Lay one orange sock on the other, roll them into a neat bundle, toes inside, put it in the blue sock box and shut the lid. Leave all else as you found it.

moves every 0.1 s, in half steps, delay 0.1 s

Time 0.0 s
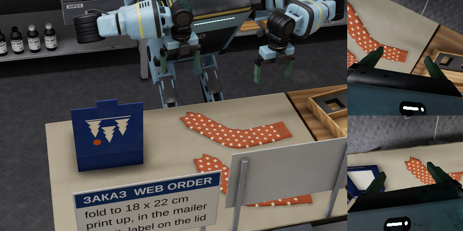C540 R510774642499600500594501535110e435733641 L593779637500600499594500535110e648735690

hold
B502501495
B506503483
B512507467
B517510452
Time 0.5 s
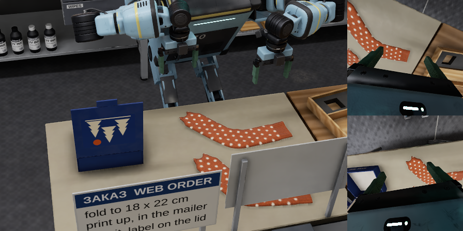C540 R507773642499600500595501530110e432733644 L589778633500600499595500530110e647735683

B521511441
B524512434
B525512433
B523512437
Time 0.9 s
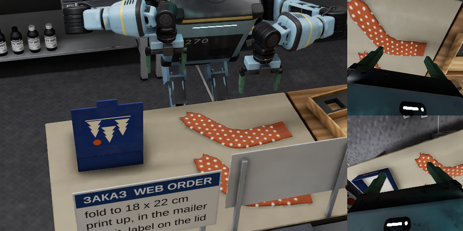C540 R496774640499600500599501513110e424733653 L576779617500600499599500513110e643735661

B520510444
B516508455
B510506469
B504503486
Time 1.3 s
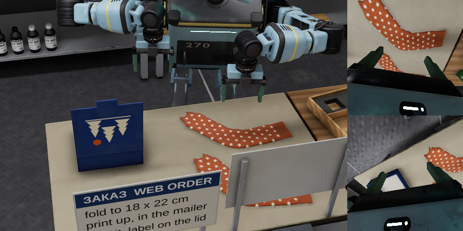C540 R486774640499600500600501498110e417733666 L561779605500600499600500497110e633735635

hold
hold
hold
hold
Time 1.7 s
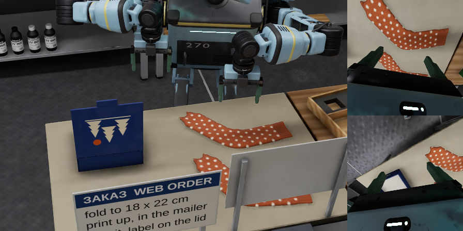C540 R485774641499600500600501496110e416733668 L560779605500600499600500496110e631735632

hold
hold
R506504492500504500500 L506504492
R512510481500508500482 L514508480498500499482
R523518464500512500500 L529514465496498500500
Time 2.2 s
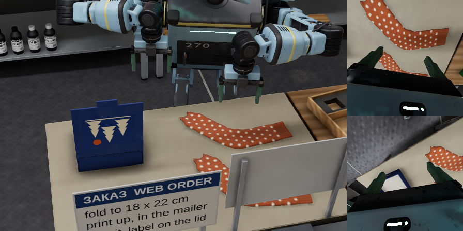C540 R486774639499600500600501494110e417733666 L561779603500600499600500496110e632736632

R532526449500518500465 L541522451493498501464
R544534435500526500500 L552530432493496501500
R553540422498530499467e558498444 L563534420491496500467
R560546414498532499500 L571536413489496499500
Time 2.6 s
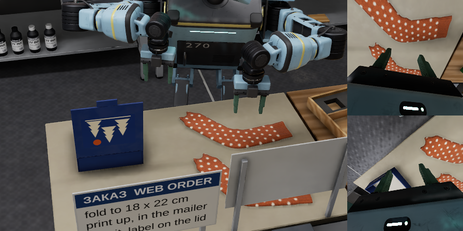C540 R493779629499600501598501481069e423733658 L569783593500600495600500498069e636739633

R560546412498534499480 L572536411489496499480
R559546411498534499500 L570538410489496499500
R560546409498534499500 L571538408489496499500
R561546410498536499500 L571538408488496501500
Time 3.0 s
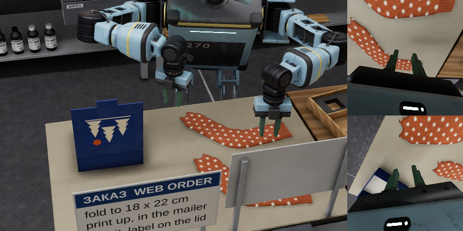C540 R508791608500600501589501454035e443737642 L586793571501599487600500501035e640746633

R561546410498536499500e587518457 L570536410488496501500e491518491
R559544411497534501500 L569536412489496499500e480518490
R556540416497532501500 L566534414489496499500e471520487
R548536428498526499500 L555530427489496499500
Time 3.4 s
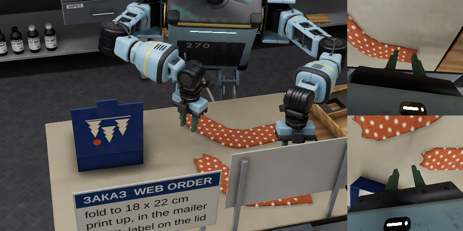C540 R521801588499600501574501433035e463742634 L602801551501598480600500505035e636751631

R539528441496522498500 L543522441491498500500
R524520461496516498500 L527516460
R514512476498508499500 L515508474496500500500
R506504488500504500500 L506504488
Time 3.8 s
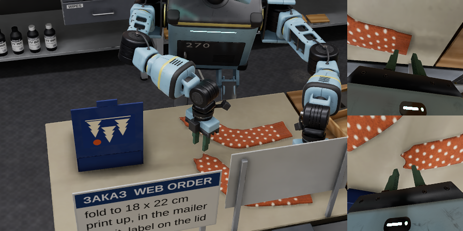C540 R528806578500600500564500423035e473746632 L611805541501597476600500506035e630754629

hold
hold
hold
R499514502 L498514499
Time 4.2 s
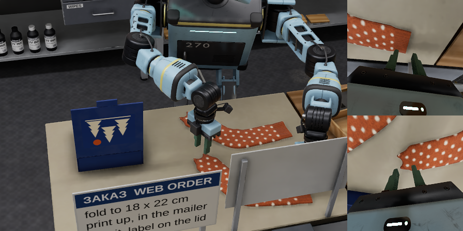C540 R529807576500600500562500422035e476747631 L612806539502597474600500506035e629754628

R501532503 L499532497
R500548504 L499548497
R500554504 L499554497
R500548504 L499546497
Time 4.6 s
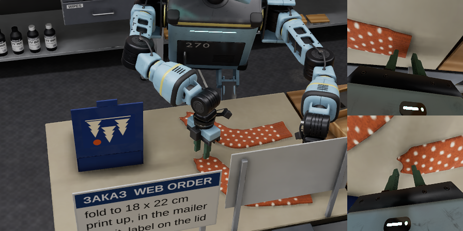C540 R529815577500600500562500422035e475750631 L612814539502597474600500506035e628757628

R500534500 L500534500
R500518500 L500518500
R501512498 L499514502
R507510490 L488514501
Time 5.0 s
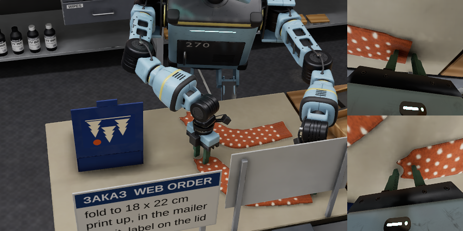C540 R529820577500600500562500422035e475753631 L611818538501596473600501506035e627761628

R513510484500500500466 L480514499503500499465
R514510482 L479514498
R511510488502500501500 L483514498
hold
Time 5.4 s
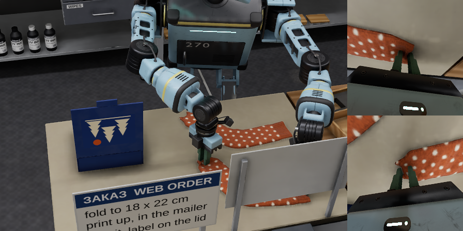C540 R531820574501600499562499422003e480755630 L607818538501596474600501506003e624761627

hold
L502514501501500498500
hold
hold
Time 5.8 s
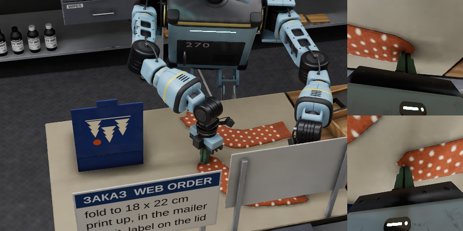C540 R531820574500600499562499422003e480755630 L607818538501596473600501506003e624761627

R500504500 L502506501
R500492500 L501494503
R498472504 L499470511
R495450511 L496444521
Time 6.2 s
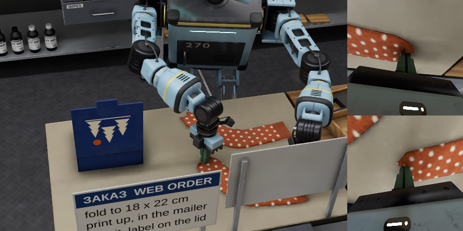C540 R532818574500600500562500422002e480754630 L607817539502597474600500506003e625760627

R491436518 L494428533
R488432523 L492426543500498500500
R484434528502492501500 L491434554502490501500
R479440537502484501500 L489444562502484501500
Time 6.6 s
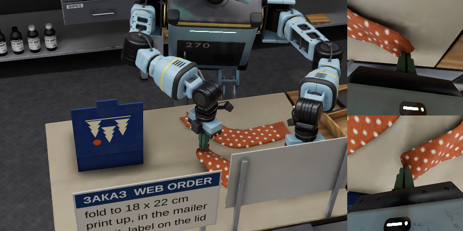C540 R529804578500600500563500422002e475747631 L605802546502596474600500508003e635752631

R476448544500476500500 L485454569500476500500
R473458549500472500500 L485464573500472500500
R471472553502476501500e446476518 L485474573503476499500
R471486553502484501500e451480518 L486484571503484499500e530482520
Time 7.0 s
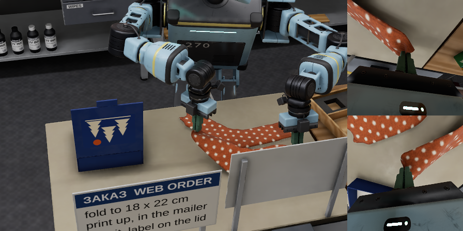C540 R524794588500600499576499435002e464740634 L602792562507596474597500525003e646746636

R472496551503492499500 L485494569502492501500e531484523
R474502552 L486500567e533492523
R482506554 L488504568
R492508556 L491502567
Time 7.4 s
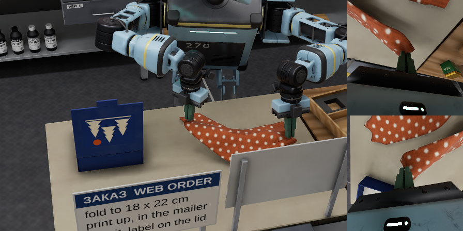C540 R517793601500600500579499439002e451737639 L599791579508596475595500530003e654743642

R501512559 L497506568
R506514559 L501510568
R509520558 L507516566
R510526555 L511522566
